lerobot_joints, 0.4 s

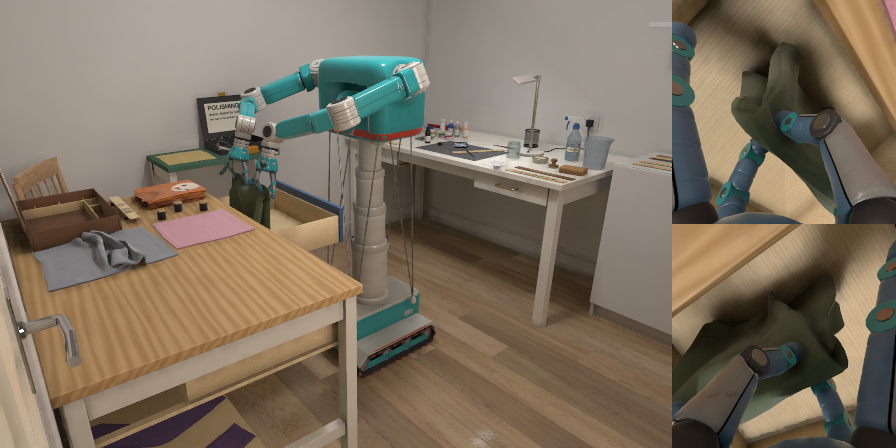R joints 60 43 -71 91 54 -71 -127, 534 -198 865, 32 -1 -95, -93 -19 -31, 4, tips 0 9 118, 83 0 119, 0 26 121, -75 0 122. L joints 75 15 -83 70 -120 69 80, 525 5 859, 31 -2 -95, 95 6 30, 2, tips 0 -1 120, 75 0 122, 0 -16 120, -85 0 118. Torso joints 503. Base. Camera 1364 1566 1383, -56 -75 -35, -79 61 -2
{"right_j1.pos": 59.9, "right_j2.pos": 42.7, "right_j3.pos": -70.8, "right_j4.pos": 91.0, "right_j5.pos": 54.2, "right_j6.pos": -71.5, "right_j7.pos": -127.2, "right_grip.pos": 3, "right_thumb_x.pos": 0.0, "right_thumb_y.pos": 8.7, "right_thumb_z.pos": 118.3, "right_index_x.pos": 83.1, "right_index_y.pos": 0.0, "right_index_z.pos": 118.8, "right_middle_x.pos": 0.0, "right_middle_y.pos": 25.9, "right_middle_z.pos": 120.9, "right_ring_x.pos": -75.3, "right_ring_y.pos": 0.0, "right_ring_z.pos": 122.0, "left_j1.pos": 74.5, "left_j2.pos": 14.8, "left_j3.pos": -83.3, "left_j4.pos": 70.1, "left_j5.pos": -119.6, "left_j6.pos": 68.6, "left_j7.pos": 79.9, "left_grip.pos": 1, "left_thumb_x.pos": 0.0, "left_thumb_y.pos": -1.1, "left_thumb_z.pos": 119.8, "left_index_x.pos": 75.2, "left_index_y.pos": 0.0, "left_index_z.pos": 122.0, "left_middle_x.pos": 0.0, "left_middle_y.pos": -16.3, "left_middle_z.pos": 119.8, "left_ring_x.pos": -84.8, "left_ring_y.pos": 0.0, "left_ring_z.pos": 117.7, "t1.pos": 503.3, "forward.pos": 0.0, "left.pos": 0.0, "turn_left.pos": 0.0}

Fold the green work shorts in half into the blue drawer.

{"right_j1.pos": 57.9, "right_j2.pos": 43.8, "right_j3.pos": -72.3, "right_j4.pos": 95.1, "right_j5.pos": 51.7, "right_j6.pos": -71.2, "right_j7.pos": -123.8, "right_grip.pos": 0, "right_thumb_x.pos": 0.0, "right_thumb_y.pos": 24.3, "right_thumb_z.pos": 104.8, "right_index_x.pos": 85.1, "right_index_y.pos": 0.0, "right_index_z.pos": 117.1, "right_middle_x.pos": 0.0, "right_middle_y.pos": -3.1, "right_middle_z.pos": 105.0, "right_ring_x.pos": -75.5, "right_ring_y.pos": 0.0, "right_ring_z.pos": 121.5, "left_j1.pos": 72.8, "left_j2.pos": 15.5, "left_j3.pos": -84.8, "left_j4.pos": 74.6, "left_j5.pos": -122.2, "left_j6.pos": 69.0, "left_j7.pos": 84.1, "left_grip.pos": 0, "left_thumb_x.pos": 0.0, "left_thumb_y.pos": -19.0, "left_thumb_z.pos": 104.8, "left_index_x.pos": 75.9, "left_index_y.pos": 0.0, "left_index_z.pos": 121.3, "left_middle_x.pos": 0.0, "left_middle_y.pos": 9.5, "left_middle_z.pos": 102.7, "left_ring_x.pos": -85.0, "left_ring_y.pos": 0.0, "left_ring_z.pos": 117.9, "t1.pos": 503.3, "forward.pos": 0.0, "left.pos": 0.0, "turn_left.pos": 0.0}
